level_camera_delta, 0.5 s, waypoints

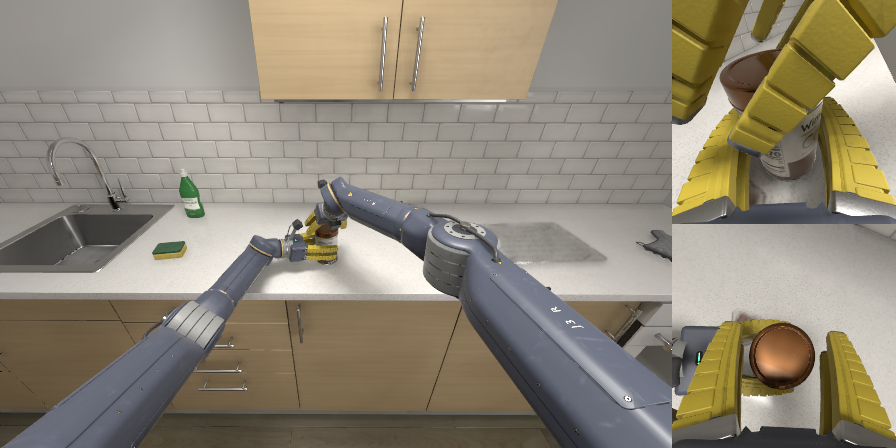R -36 470 782, -19 75 64, 96 -1 29, 93. L -21 541 772, 90 18 40, 40 0 -91, 74. Camera 599, 0 51 86, 100 0 0

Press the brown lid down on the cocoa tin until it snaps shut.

R500479499502500501460 L500500500500500500490
